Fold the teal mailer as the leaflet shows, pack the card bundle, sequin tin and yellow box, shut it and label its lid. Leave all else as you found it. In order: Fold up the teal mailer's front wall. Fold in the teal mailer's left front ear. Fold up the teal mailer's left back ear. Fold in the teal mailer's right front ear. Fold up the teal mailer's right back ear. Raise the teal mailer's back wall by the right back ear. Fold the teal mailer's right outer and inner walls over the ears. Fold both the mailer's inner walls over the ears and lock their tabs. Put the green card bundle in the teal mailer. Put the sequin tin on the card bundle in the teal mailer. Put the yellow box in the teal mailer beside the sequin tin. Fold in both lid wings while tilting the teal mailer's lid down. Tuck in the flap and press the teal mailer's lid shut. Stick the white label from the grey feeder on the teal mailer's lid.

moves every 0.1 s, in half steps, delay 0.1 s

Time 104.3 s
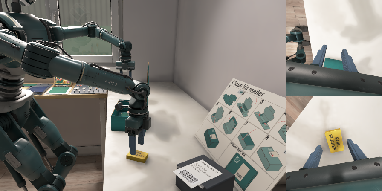C517 R497601419500600500536500593059e432519393 L475573569500600500600500495040e416495609

R503538501
R500532500
R500518500
hold
hold
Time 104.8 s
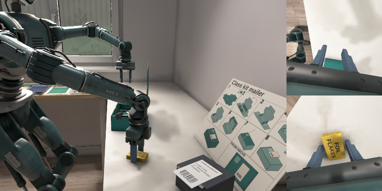C517 R497607419500600500536500593057e433522396 L475573569500600500600500495040e416495609

hold
R500502500500500500497
hold
R500502500498500501497
hold
R500502500500500500497
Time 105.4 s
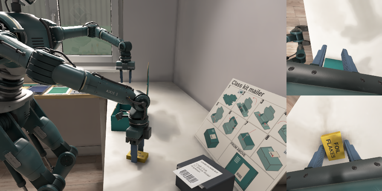C517 R497607420500600500536500593052e433522396 L475573569500600500600500495040e416495609

hold
R499502498498500501497
R499502498498500501500
R499502498498500501497
hold
